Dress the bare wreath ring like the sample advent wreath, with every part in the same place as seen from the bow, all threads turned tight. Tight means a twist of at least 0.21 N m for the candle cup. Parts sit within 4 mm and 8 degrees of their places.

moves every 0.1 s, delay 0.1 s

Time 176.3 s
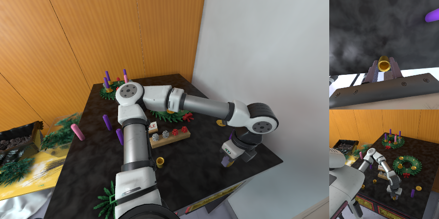C538 R557608305500600499590500544030e470551327 E482538

R485457522500489500500e481485488
R477467533500479500500
R471481542500474500500
R469493545500473501500
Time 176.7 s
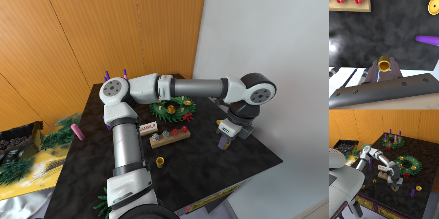C538 R549593317500600499577500564030e460546321 E482538

R468499546500473501500
R468500547500474501500e476502489
R468500547501474500500
R468501547501474500500
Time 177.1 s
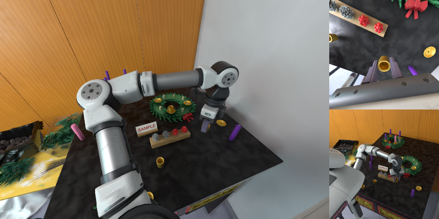C538 R538593334500600498551502586030e451546318 E482538

R468500547501474500500
R468500547500474500500
R468500546500474500500e493501496
R468500546500474501500e497502499
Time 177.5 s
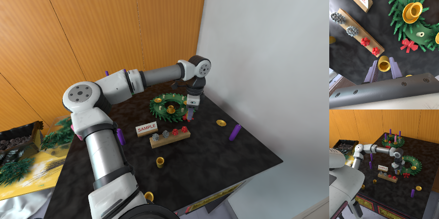C538 R523593356500600498511501599030e444546313 E482538

R468500546500474501500e499502500
R469500547501474500500
R469500547501474500500
R468500547501474500500
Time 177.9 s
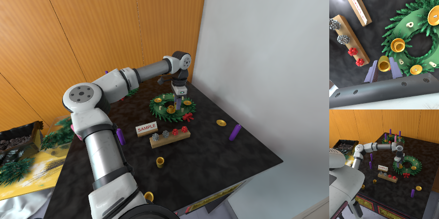C538 R510594375500600498474502597030e445547314 E482538

R468500547501474500500
R468500547501474500500
R469500546500475501500
R469502546500475501500
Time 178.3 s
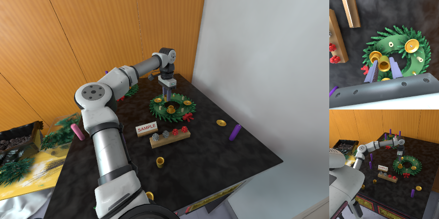C538 R498594392500600499444501583030e448548317 E482538

R471509545501474500500
R473516540501474500500
R482523528501483500500
R491524515501493501500
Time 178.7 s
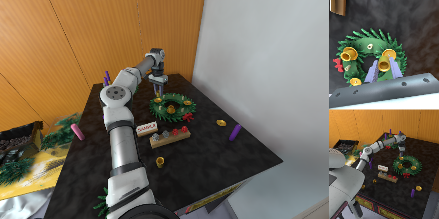C538 R486598409500600498418501558030e459553324 E482538

R498516506
R500506502
hold
hold
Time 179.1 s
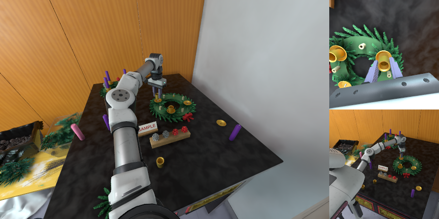C538 R484604412500600499417500556030e460556326 E482538

R502504500
R503508500
R502509500
R500507501
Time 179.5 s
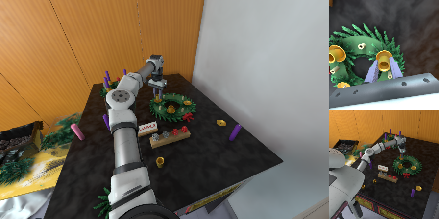C538 R485606412500600499417500556030e460557326 E482538

R500506500
R500506500
hold
R500502500
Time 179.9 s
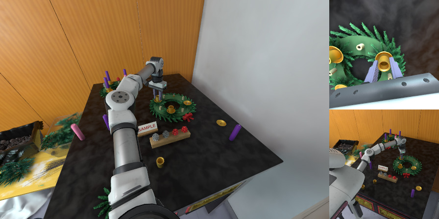C538 R485608412500600499417500556030e459558326 E482538

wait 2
R500502500500523500500
R500502500500547500500
R500502500500559500500
R500502500500559500500
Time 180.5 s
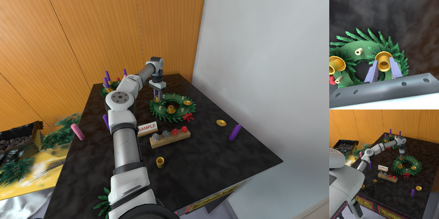C538 R485608412500600499446500584030e459559326 E482538

R500502500500559500500
R500502500500560500500
R500502500500560500500
R500502500500560500500
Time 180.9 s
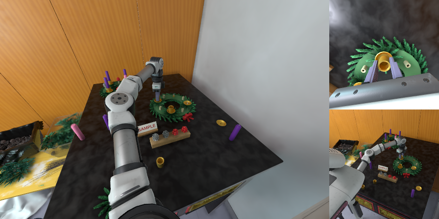C538 R485608412500600499516501599030e459560327 E482538

R500502500500560500500
R500502500500560500500
R500502500500559500500
R500502500500559500500
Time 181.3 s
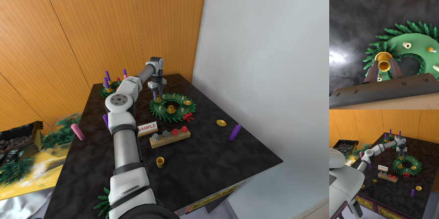C538 R485608412500600499585500553030e459561327 E482538

R500502500500560500500
R500502500500560500500
R500502500500560500500
R500502500500560500500
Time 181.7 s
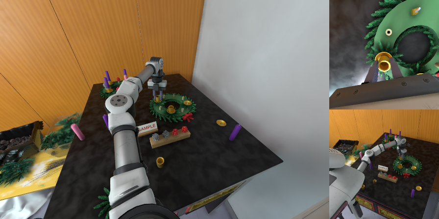C538 R485608412500600499596500473030e459562327 E482538

R500502500500560500500
R500502500500559500500
R500502500500559500500
R500502500500560500500
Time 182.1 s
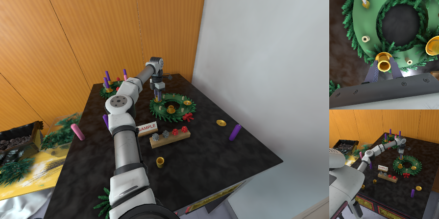C538 R485608412500600499545499411030e458563327 E482538

R500502500500560500500
R500502500500560500500
R500502500500560500500
R500502500500560500500
